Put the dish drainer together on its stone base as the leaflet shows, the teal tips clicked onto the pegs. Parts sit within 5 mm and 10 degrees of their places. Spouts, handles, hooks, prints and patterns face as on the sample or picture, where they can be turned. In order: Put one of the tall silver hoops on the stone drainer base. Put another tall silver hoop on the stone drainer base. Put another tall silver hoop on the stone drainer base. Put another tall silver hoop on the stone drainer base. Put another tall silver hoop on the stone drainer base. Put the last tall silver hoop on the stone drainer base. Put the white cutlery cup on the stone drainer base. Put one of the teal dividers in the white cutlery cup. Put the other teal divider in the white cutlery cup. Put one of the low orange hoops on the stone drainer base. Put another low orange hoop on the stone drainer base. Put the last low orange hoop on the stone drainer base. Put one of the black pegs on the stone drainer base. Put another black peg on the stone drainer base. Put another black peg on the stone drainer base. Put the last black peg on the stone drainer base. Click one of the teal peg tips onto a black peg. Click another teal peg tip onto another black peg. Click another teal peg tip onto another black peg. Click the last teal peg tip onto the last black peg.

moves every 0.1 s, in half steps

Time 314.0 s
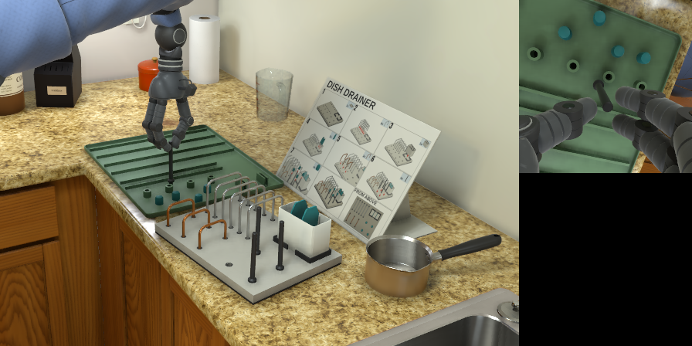C525 R453680665498599484429488430016t500480677i515519678m485518678e497546591

Rt500505500i500496500m500496500
R497498499t500506500m500495500
Rt500506500i500495500m500495500
Rt500506500i500495500m500495500
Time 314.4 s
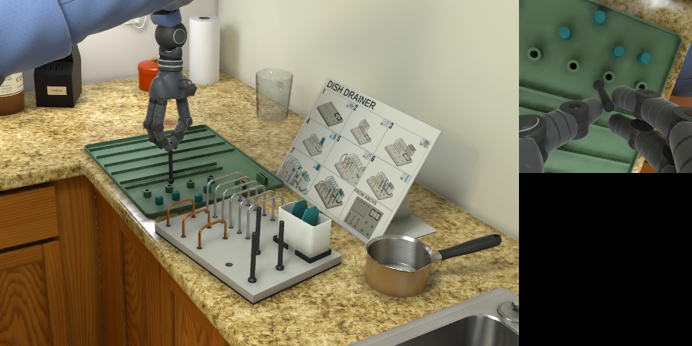C525 R453680665498599485429488430006t500486677i515515678m485514678e497546591

Rt500506500i500495500m500495500
Rt500501500i500499500m500495500
Rt500503498i500497499m500498499
Rt500509495i500492496m500495497
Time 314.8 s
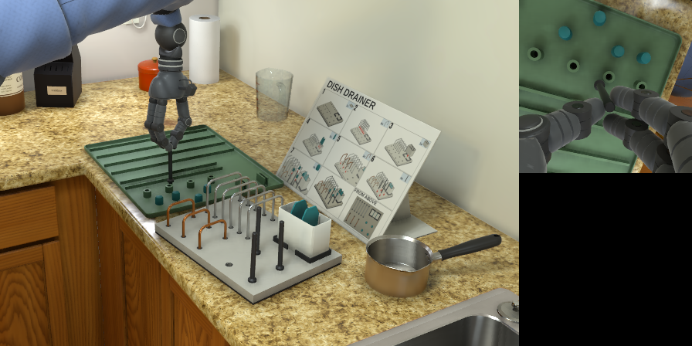C525 R453680665498599485429488430000t500489677i515513678m485508678e497546591

Rt500515493i500488495m500491496
Rt500516493i500486495m500491496
Ri500486494
Ri500485494
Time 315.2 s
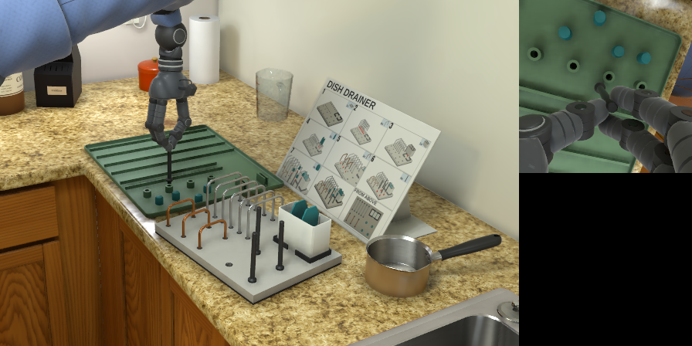C525 R453680665498599485429488430000t500492676i515514678m485504675e497546591

hold
Ri500484494
hold
R496496500
R496488500
R497478499
R499462496e496476495
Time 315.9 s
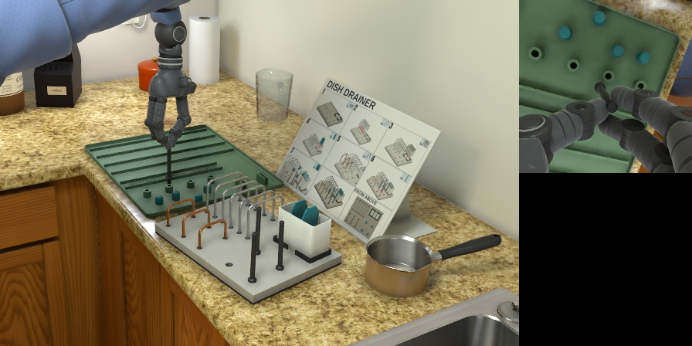C525 R453678666498599485429488430000t500492676i515513678m485504675e497544590

R499448492
R504434481
R508428471
R517434455e515454456
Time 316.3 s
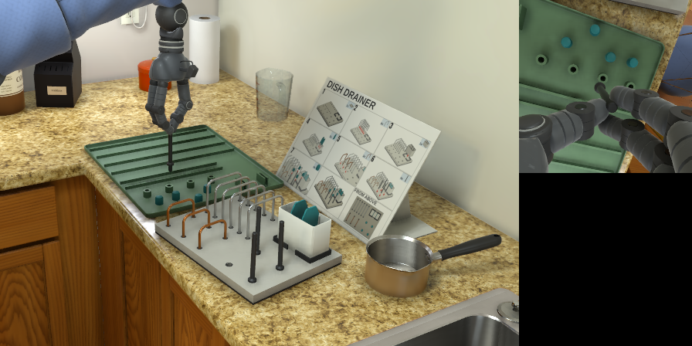C525 R455666662499599485430488430000t500492676i515513678m485504675e498536584

R524442439e509434447
R529460425498498501500e518442437
R534474412e533468425
R536488405e544492419
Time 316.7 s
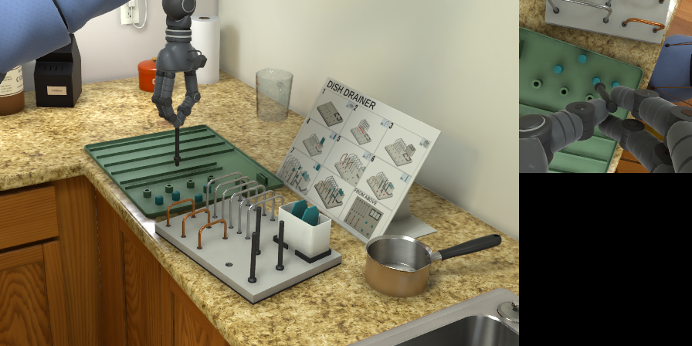C525 R461657647499599485430488429000t500492676i515513678m485504675e503524570

R541494401t500513494i500483493m500494497e544498414
R541498401
R538498399498498501500
R538498399
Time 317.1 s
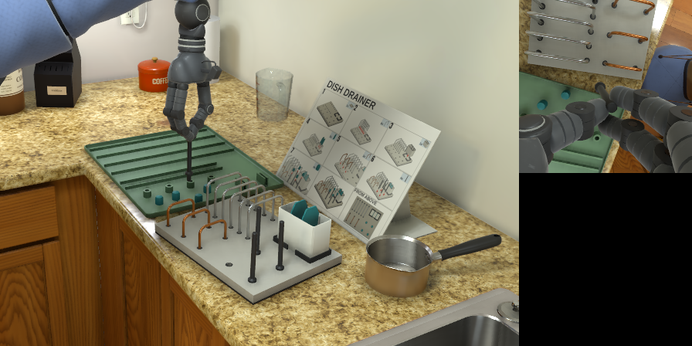C525 R470657625498599485431488429000t500492676i515513678m485503675e513524549

R539498401497498499500e532504406
R540498399e527504404
R539496401e527508399
R538498399e526514396
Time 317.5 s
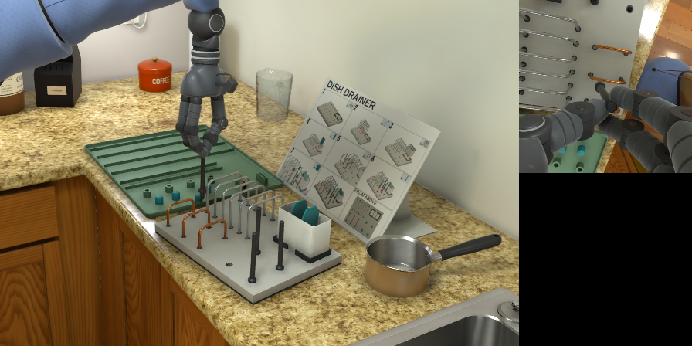C525 R479657604499599485431488429000t500492676i515513678m485503675e519525527

R539500401498498501500e521516393
R539504401e516520393
R537506406
R532514417
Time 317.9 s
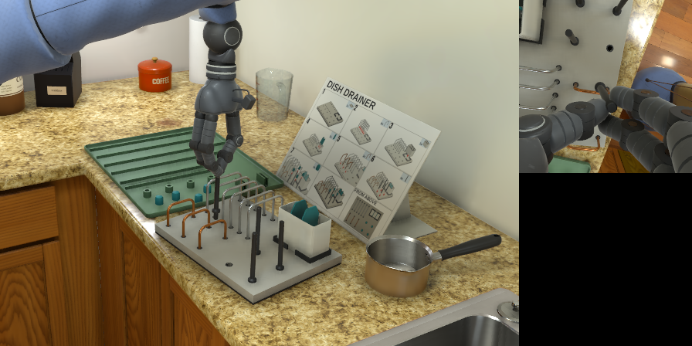C525 R488658583498599485432487428000t500492676i515513678m485503675e523529504

R526526430497498499500
R520538447
R513544463e513550463
R508542476e511544479
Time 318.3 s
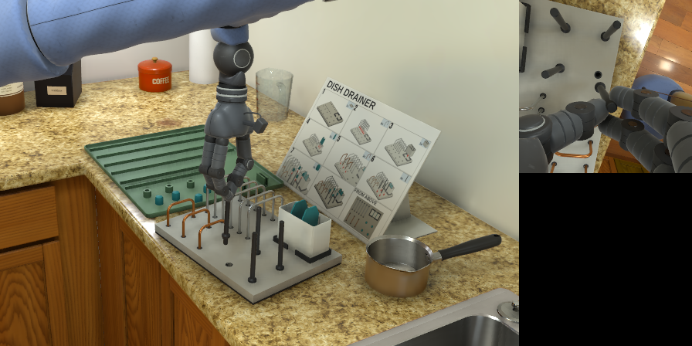C525 R493666571498599484432487427000t500492676i515513678m485503675e526537492

R503536486
R500524496
R496512500
R496504500
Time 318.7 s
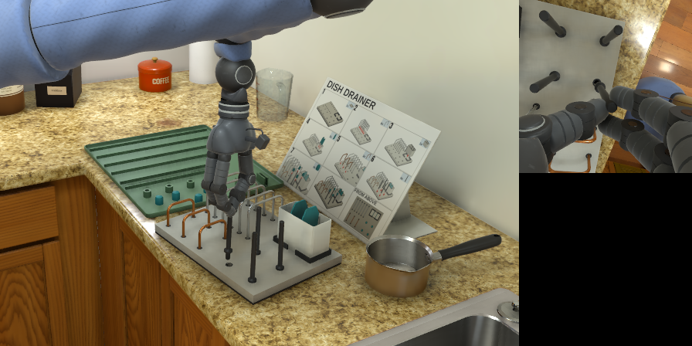C525 R494672569498599483432487428000t500492676i515513678m485503675e527541492

hold
hold
Rt500512495i500482492
hold
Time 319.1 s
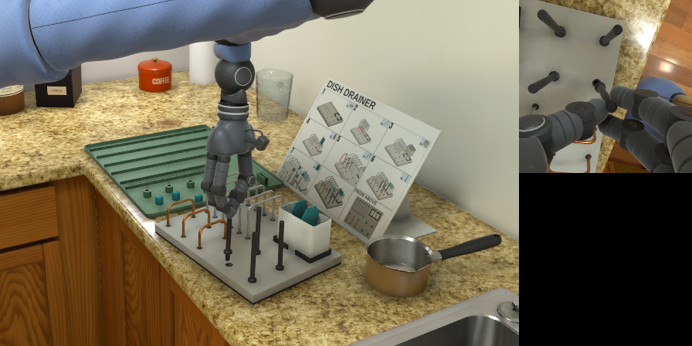C525 R494672569499599483432487428000t500491676i515513678m485503675e527541492

hold
R496496501
hold
R496496501
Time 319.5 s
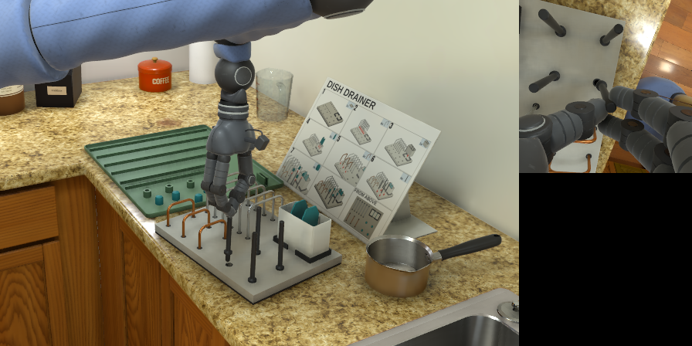C525 R494672569499599483432487428000t500491676i515513678m485503675e527541492

hold
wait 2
R496500501501500497500
R496504501504500494500
R496506501
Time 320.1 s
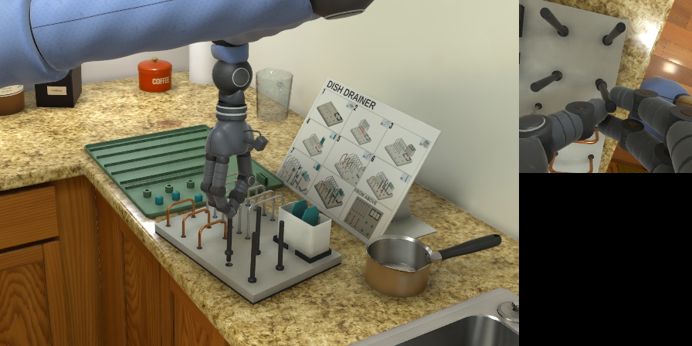C525 R494673570501599485432490427000t500491676i515513678m485503675e527541492

R497504499501500497500
hold
R496498500
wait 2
R497498499
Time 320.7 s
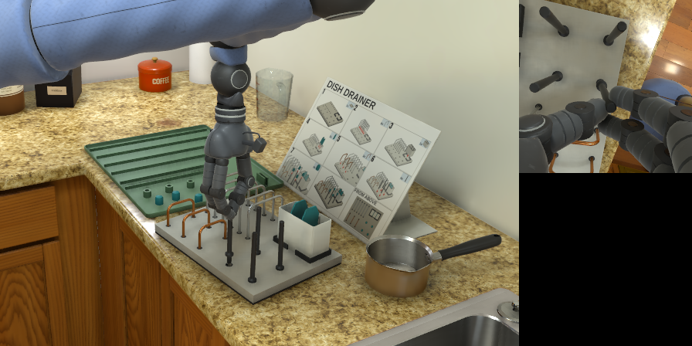C525 R494674570501599485432490427000t500491676i515513678m485503675e527542492

R497500499
R497502499
R496504500
R496506500
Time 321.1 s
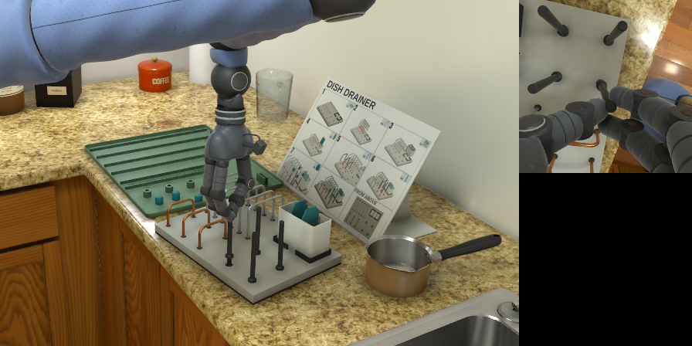C525 R494675570501599485432490427000t500491676i515513678m485503675e527542493

R496506500
R497504499
R497500499502500499500
hold
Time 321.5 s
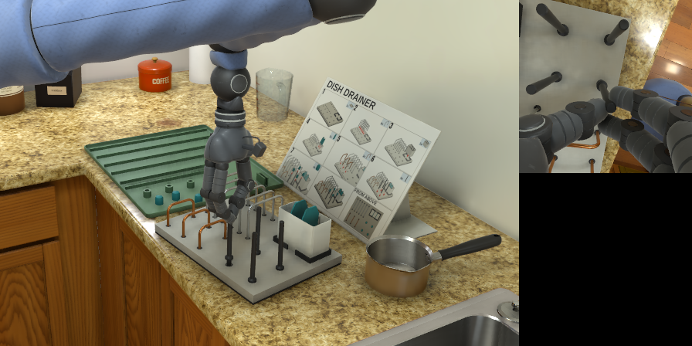C525 R494676570502599486432491427000t500491676i515513678m485503675e527543493

hold
R498504501
R498508501
R497514499
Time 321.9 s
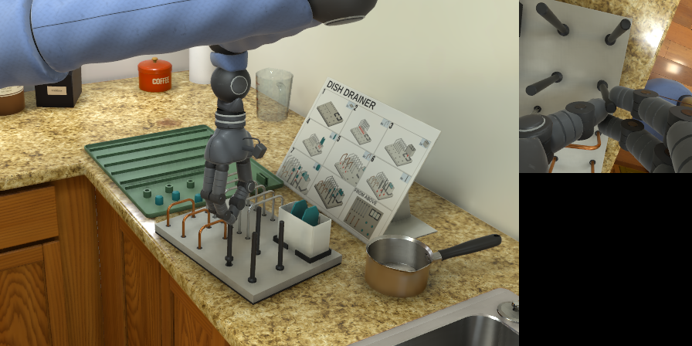C525 R494677570502599486432491427000t500491676i515513678m485503675e528544493

R497518499
R497520499
R497518499e500506506
R497512499e500504504
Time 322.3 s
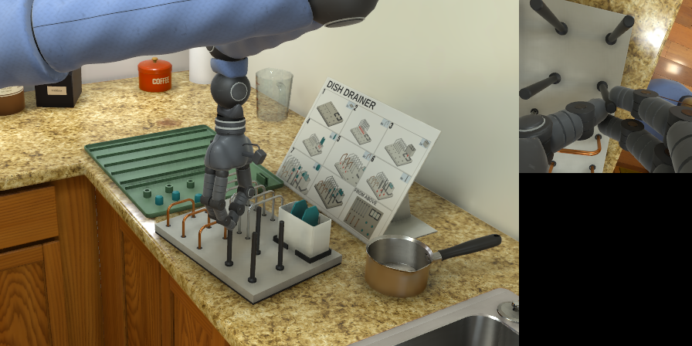C525 R494680570502599485432490427000t500491676i515513678m485503675e528545494

Re500504500
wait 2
Rt500509496i500487494m500496498
R497502499t500503499i500495499m500499500
Rt500499500i500501500m500501500
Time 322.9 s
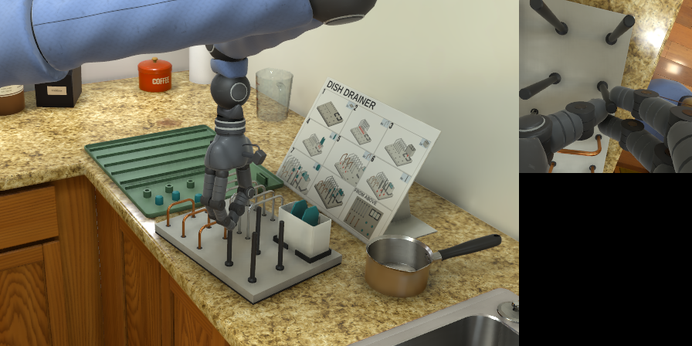C525 R494680570502599485432491427000t500491676i515513678m485503675e528544494

R496500500t500498500i500502500m500502500
R496498500t500497500i500503500m500503500
R496492500t500496500i500503500m500504500
R496486500t500492500i500505500m500508501
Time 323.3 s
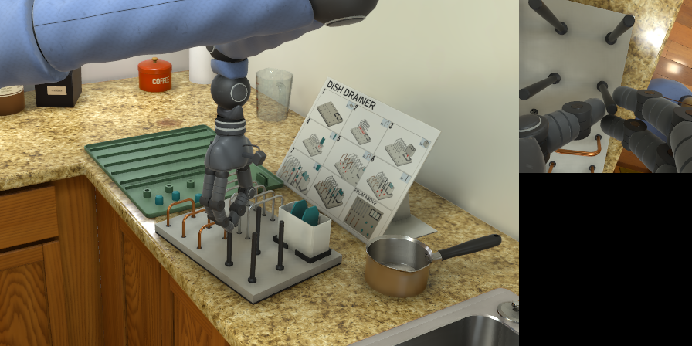C525 R494680570501599486432491427002t500488676i515517678m485507676e528544494

R496478501t500494500i500503500m500509502
R497470503499502498500i500499500
R495466508499506498500t500495500i500501500m500508501
R493466520500510500500t500495500i500503500m500508501
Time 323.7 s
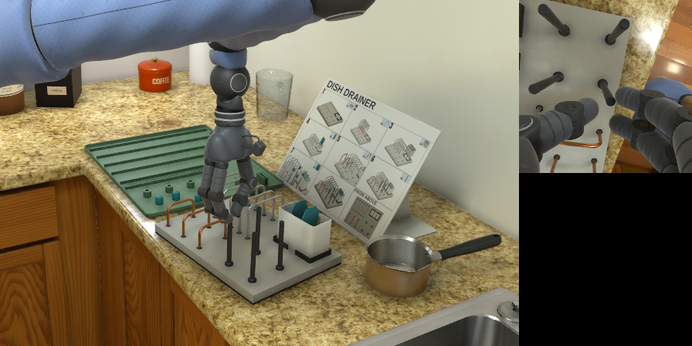C525 R494675571502599486430491429014t500481676i515519678m485516677e527542493

R491468533502514499500
R488474547502520499500t500498500
R486486559502526499500
R484498570504532499500
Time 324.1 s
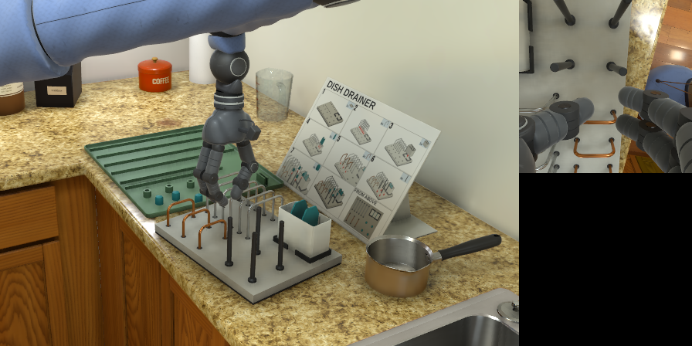C525 R492670580500599487421492439022t500477676i515522678m485522678e527539501

R482504576504534499500e499498563
R484506579504536499500e497500565
R484506579504536499500e498504561
R481506578506536500500e496510557
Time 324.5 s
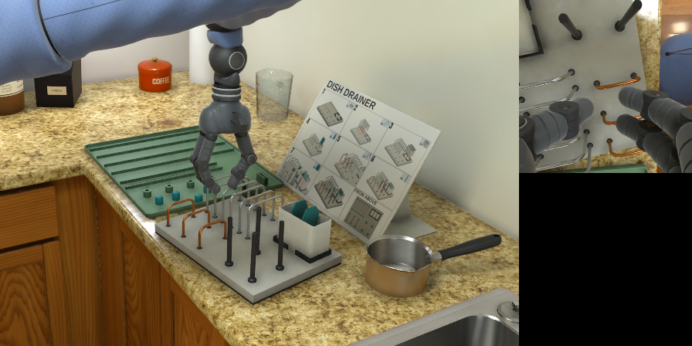C525 R489672597498599489408494462023t500477676i515522678m485522678e526538516

R482506580506536498500
R484506579506536498500
R484506579506536498500
R482506580506534500500
